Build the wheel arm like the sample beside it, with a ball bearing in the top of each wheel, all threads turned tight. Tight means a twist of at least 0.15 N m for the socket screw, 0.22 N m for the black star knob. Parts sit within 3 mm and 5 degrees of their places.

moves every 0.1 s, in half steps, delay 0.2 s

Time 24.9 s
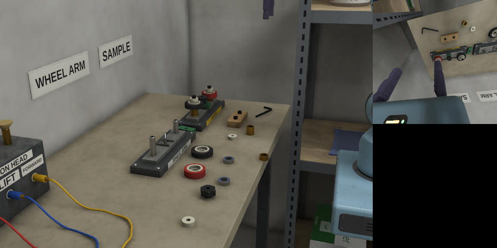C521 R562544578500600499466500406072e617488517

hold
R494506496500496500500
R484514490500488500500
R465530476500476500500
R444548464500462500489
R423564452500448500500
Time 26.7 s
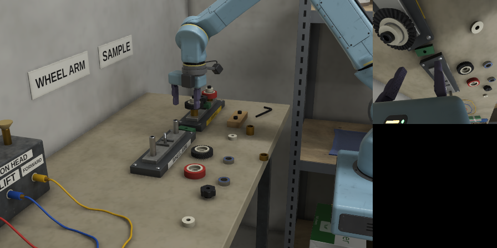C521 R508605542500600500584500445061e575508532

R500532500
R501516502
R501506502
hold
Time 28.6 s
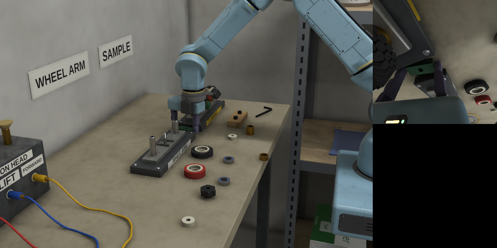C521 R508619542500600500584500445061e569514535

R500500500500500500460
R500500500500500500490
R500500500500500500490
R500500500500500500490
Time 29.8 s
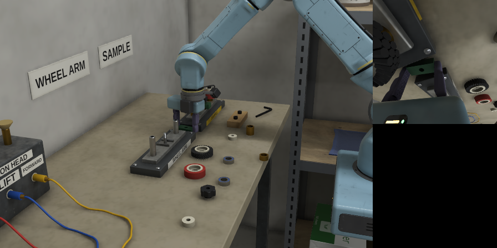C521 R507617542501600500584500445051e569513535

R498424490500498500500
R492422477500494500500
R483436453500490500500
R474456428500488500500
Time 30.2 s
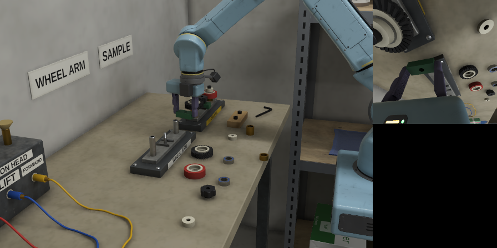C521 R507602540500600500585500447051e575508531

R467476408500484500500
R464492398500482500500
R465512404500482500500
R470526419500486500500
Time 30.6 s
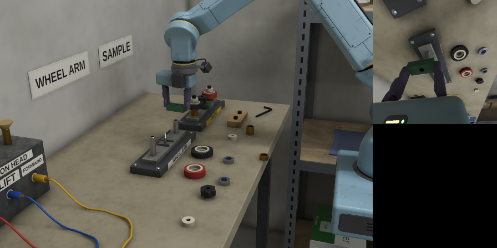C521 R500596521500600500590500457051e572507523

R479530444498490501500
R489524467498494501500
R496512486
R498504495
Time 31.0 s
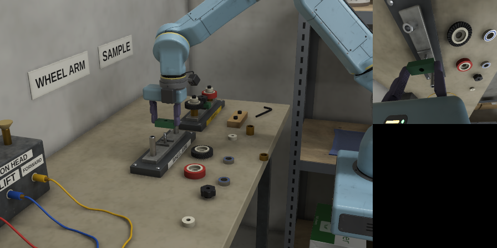C521 R495601508500600500594500465051e566511519

hold
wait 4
R501502502
R501506502
R501508502
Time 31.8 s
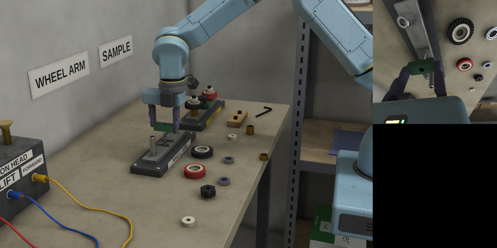C521 R495602508500600499594500465051e566511518

R500510500501500502500
R500512500
R500510500
R500506500
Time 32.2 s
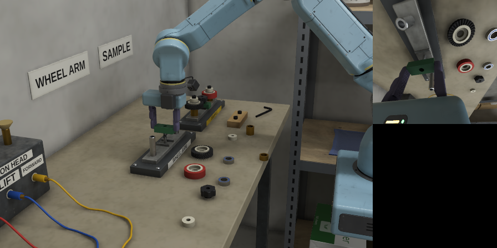C521 R495603508500600500594500465051e565512519

R500502500
hold
hold
R500508500
R500518500
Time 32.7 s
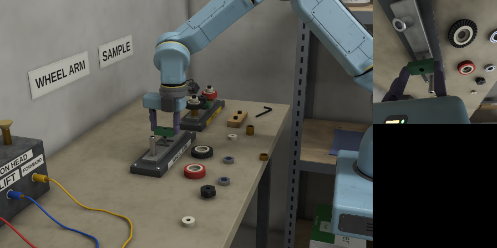C521 R495605508499600500594500465051e565512519

R500524500
R500524500
R500520500
R500512500
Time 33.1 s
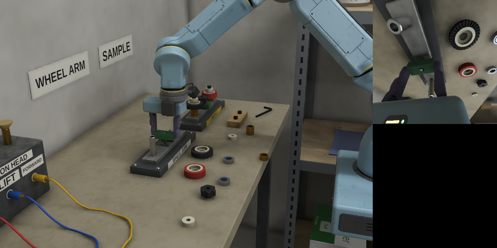C521 R495609508499600500594500465051e563514519

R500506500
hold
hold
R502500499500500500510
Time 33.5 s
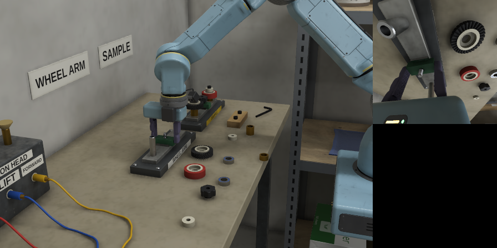C521 R495611508499600500594501465051e562514519

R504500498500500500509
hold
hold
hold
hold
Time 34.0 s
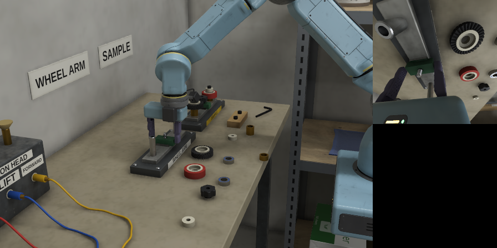C521 R495611508499600500594501465061e562514519

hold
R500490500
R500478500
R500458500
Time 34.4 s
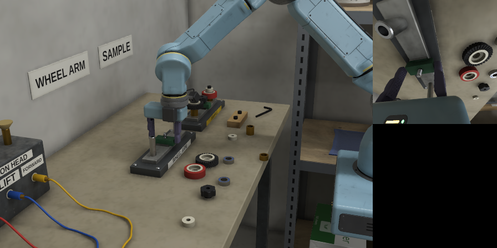C521 R495611508499600500594501465061e562514519

R502442499
R505436491500498500500
R510440478499496498481
R518456459501490497500
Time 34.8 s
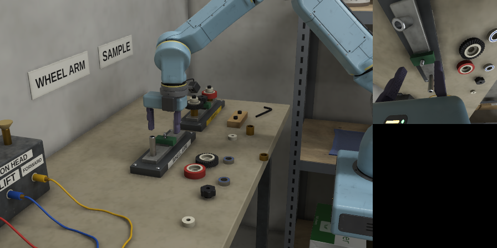C521 R495602508499600500594501465061e566511518

R527474439502486499500
R535496422500484500500
R540512409500480500500
R543528401500478500500
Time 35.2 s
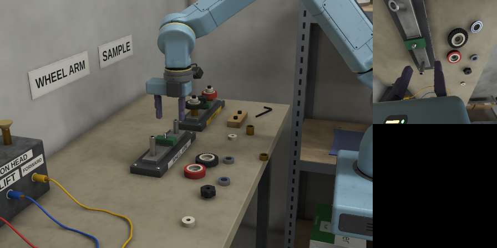C521 R499593499500600500596500471042e571506514

R544540399500478500500
R544552403500478500500
R543558406500478500500
R537554417500482500500
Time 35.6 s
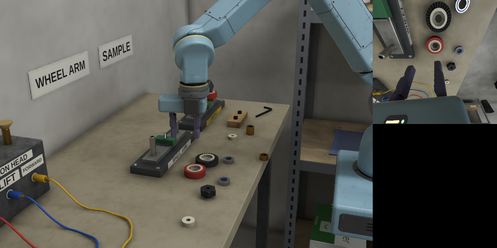C521 R510600475500600501599500489042e571505504

R531546429499486498500
R521532451497490499500
R512518473498494501500
R506508489
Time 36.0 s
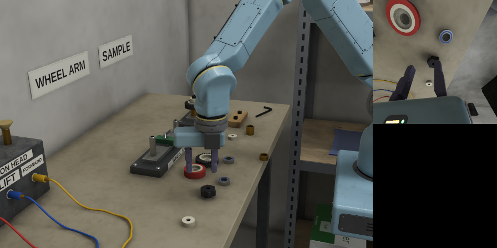C521 R517611458501600500600499502042e567508496

R503502497500498500500
hold
hold
hold
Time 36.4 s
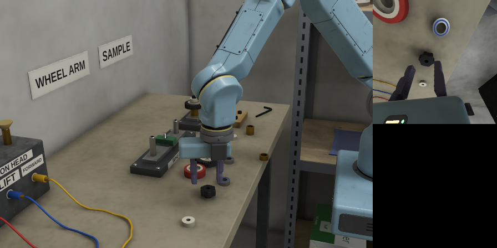C521 R519612456500600500600500504042e567508495

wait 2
R498510501500502500500
R497520499
R499526498
R502528499
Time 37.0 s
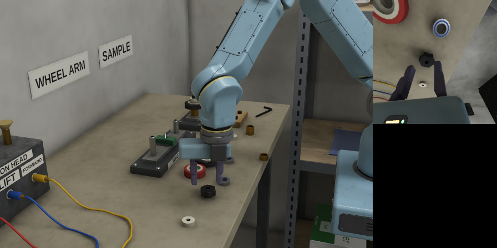C521 R518614456500600500600500503042e566509495

R500524500
R500516500
R498508501
hold
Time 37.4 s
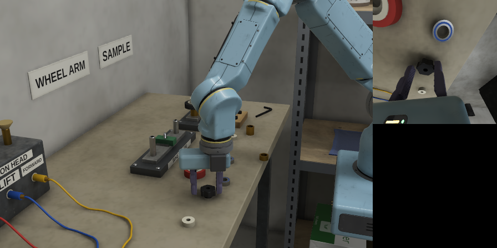C521 R518619456500600500600500503042e563511494

R497500499
R499500498500500500460
R500500500
hold
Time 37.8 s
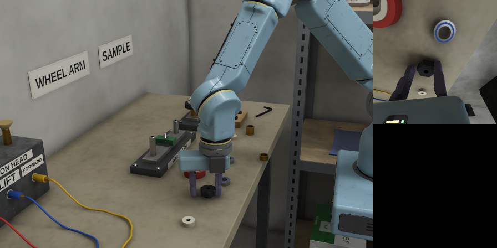C521 R518620456500600500600500503041e563512494

hold
hold
hold
hold
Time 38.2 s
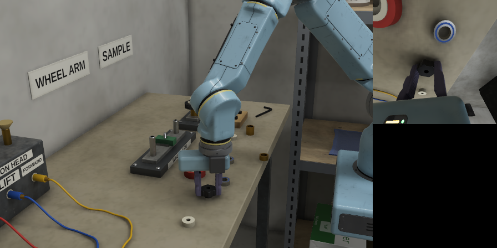C521 R518620456500600500600500503031e563512494

hold
R500494500
R498484501
R495470509500498500500
R490456522500492500500
R480442547500484500500
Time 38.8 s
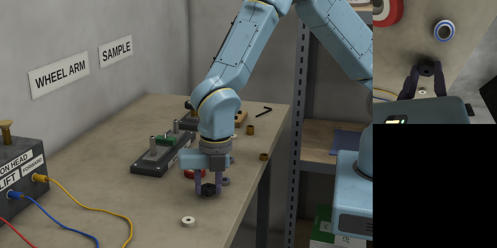C521 R518618456500600500600500503031e564511494

R469436567500476500500
R459440589500470500500
R454452600500466500500
R450468607500462500500
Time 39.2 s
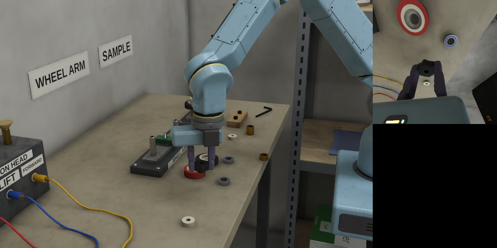C521 R513606465500600500599500515031e568507502

R449482609502460499500
R450494607502462499500
R453500603500464500500
R457506594500466500500
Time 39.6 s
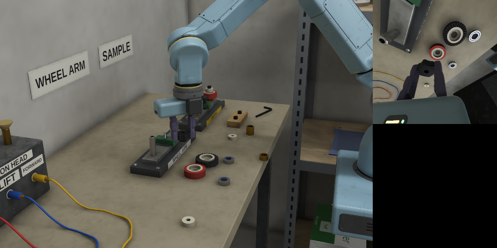C521 R501598491500600500589500545031e568509519

R464512576501472502500
R476516553501480502500
R486518531500488500500
R492512512
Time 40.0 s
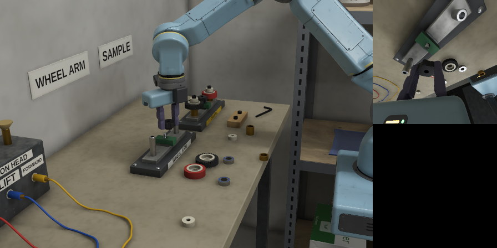C521 R493600510500600500577500564031e565515528

hold
R500500500
hold
hold
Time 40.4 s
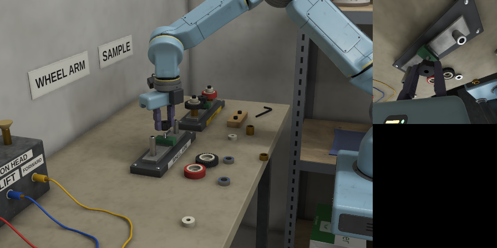C521 R491602513500600500575500567031e564516529

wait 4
R500502500
R500506500
R498510501
R498512501
R500512500
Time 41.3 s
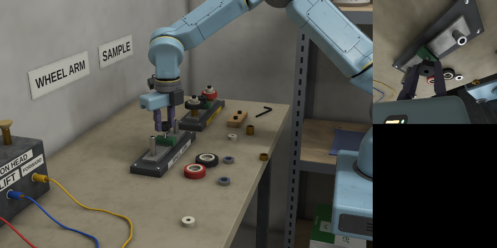C521 R491603513500600500575500567031e563516529

R502510499
hold
hold
R500500500
R502492499
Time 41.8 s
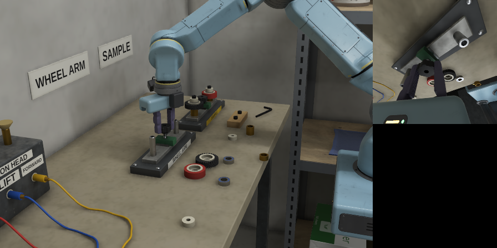C521 R491604513499600500575501567031e563517529

R500486500
R500486500
hold
hold
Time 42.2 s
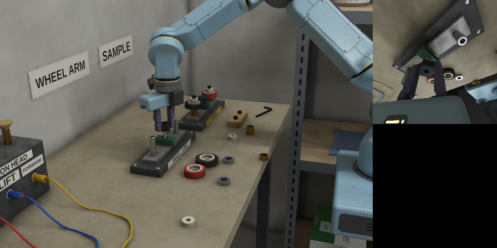C521 R491602513500600500575500567031e563516529

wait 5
R500504500
R499508498
R499510498e496506506
R500510500e497506508
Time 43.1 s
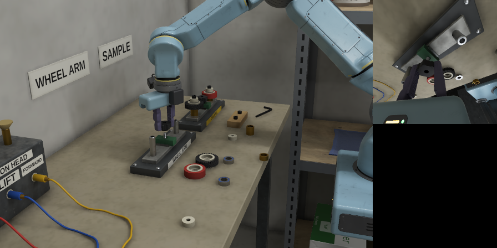C521 R491603513500600500575500567031e563517529

R501510502
R500510500
hold
hold
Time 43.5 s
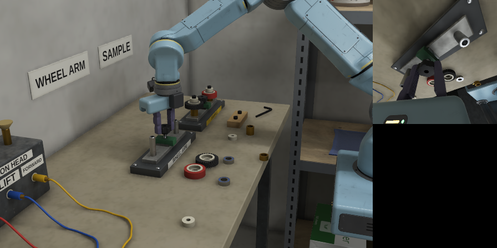C521 R491605513500600500575500567031e562518530

hold
R500504500
R500508500501506502500
R503508497500544500500
R505504491502584499500
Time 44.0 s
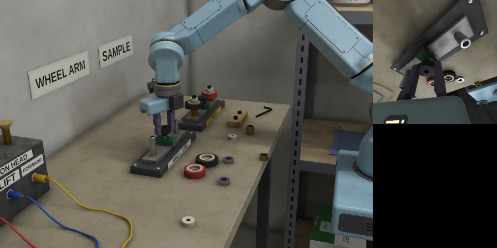C521 R491606513500600500575500567031e562518530

R504500489500602500500
R503500488500606500500
R499500487500606500500
R497500488500604500500
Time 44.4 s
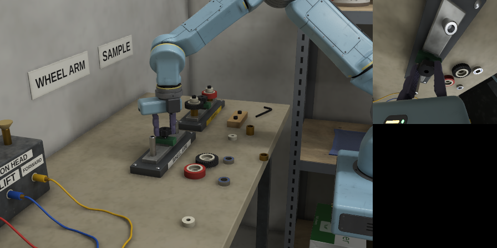C521 R492606510500600500599500511031e562515523

R492500488500604500500
R491500489500604500500
R490500492500604500500
R489500494498602501500
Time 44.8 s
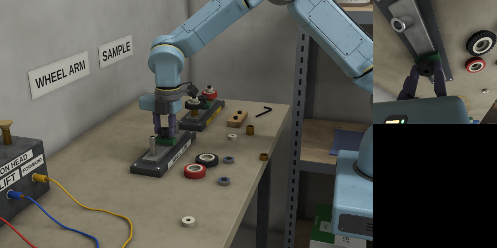C521 R492607507500600501577500437031e561514515

R486500498498604501500
R486500498498600501500
R487500501498588501500
R490500502498568501500
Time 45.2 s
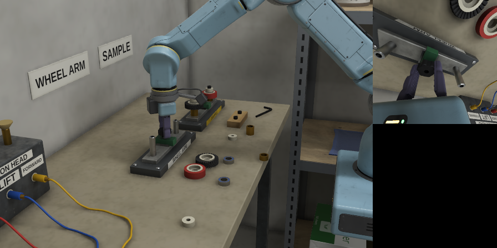C521 R489607506501600500520500402031e560515509

R495500502498540501500
hold
hold
R495500502498542501500
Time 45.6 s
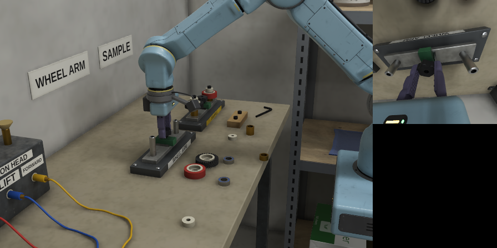C521 R487607506501600500469500405031e559516505

R490500507498586501500
R491500509498604501500
R492500510498604501500
R494500511498604501500
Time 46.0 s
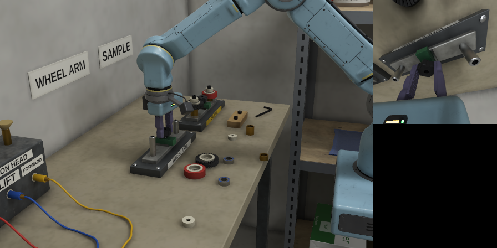C521 R486607507501600500433501426031e557517501

R497500512499604503500
R500500513499604503500
R502500514499606503500
R506500513499606503500
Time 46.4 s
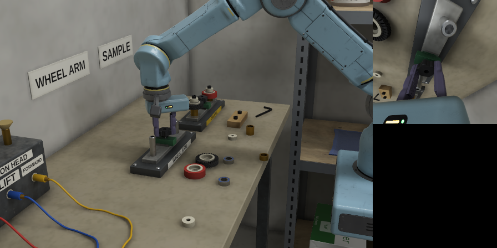C521 R485607510501600500400501495031e556519495

R508502512501604502500
R511502510501604502500
R512502508501600502500
R511502506501588502500
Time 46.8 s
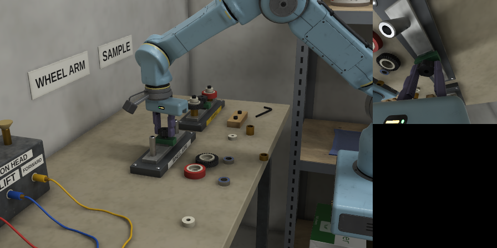C521 R485607512500600500421501561031e555520490

R511500504501568502500
R507500501501538502500
hold
hold
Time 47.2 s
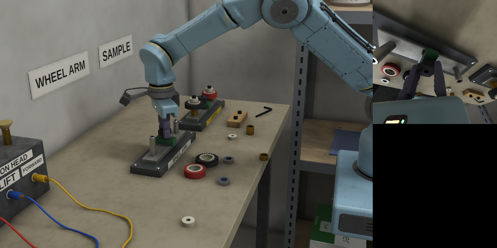C521 R488607514500600500478500597031e556521483

R500500500
R500500500500498500512
hold
hold
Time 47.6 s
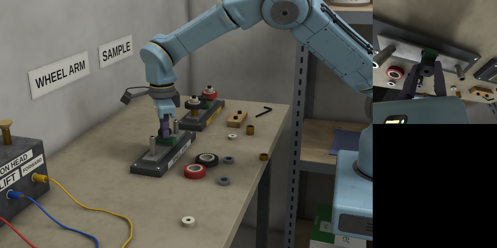C521 R488607514500600500480500598031e555521483

hold
R497500499501492502500
R491500500500452500500
R485498500500408500500
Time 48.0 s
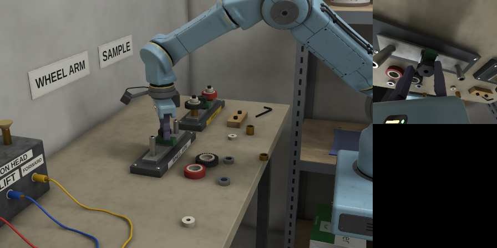C521 R488607514500600500479500598043e556521483

R480498496500388500500
R486500489500386500500
R490500483500386500500
R494500483500386500500
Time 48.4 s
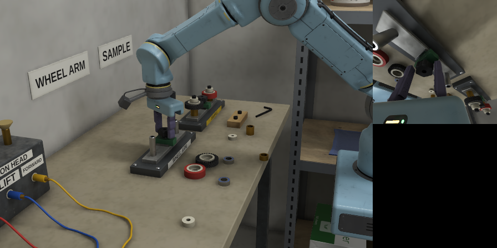C521 R484606513500600500422500562043e555520491

R500500480502384499500
R504500480502386499500
R507500481500386500500
R510500482500386500500
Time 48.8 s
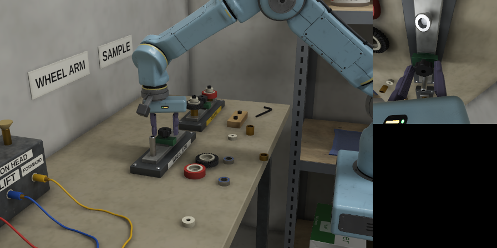C521 R484607509500600500402500481043e556519497

R515500484500386500500
R518500487500386500500
R520500495500384500500
R519500498500388500500
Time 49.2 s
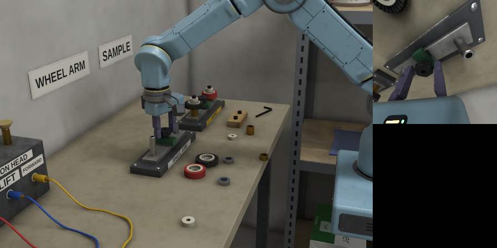C521 R486607505500600500442500418043e558517502

R519500502500388500500
R519500507502384499500
R518500511502386499500
R515500513500390500500
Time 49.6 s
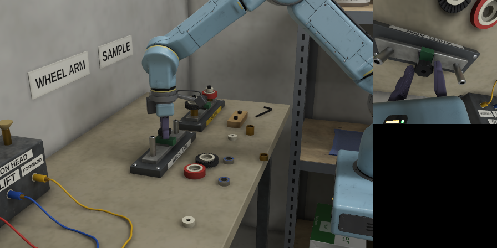C521 R490607505501600500536500407043e561514511

R511500515500392500500
R508500518500390500500
R504500518500392500500
R500500520500394500500
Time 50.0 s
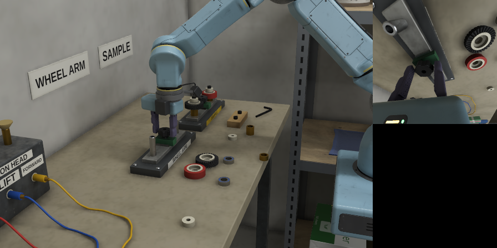C521 R493606508500600501589500455043e562514518

R495502518500396500500
R489502514500396500500
R486500508500414500500
R491500504500458500500
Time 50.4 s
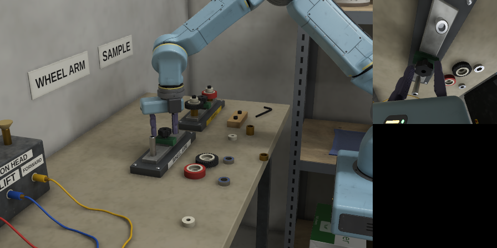C521 R493607512500600501590500543043e563517528

R497500499500490500460
R499500498500500500460
R499500498500500500460
hold
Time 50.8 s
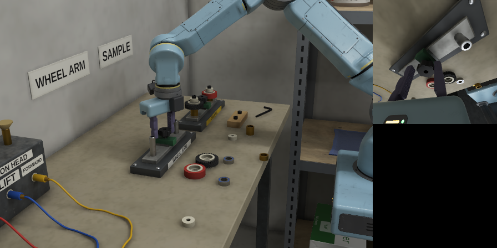C521 R491607513500600500574500567035e562518529

hold
hold
hold
hold
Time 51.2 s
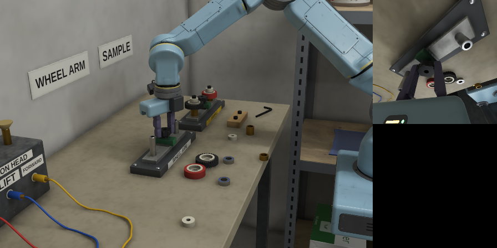C521 R491607513500600500574500567031e562518529

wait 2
R504500494500546500500e501496493
R506500489500590500500
R505500487500604500500
R502500486498602501500
R500500485498606501500
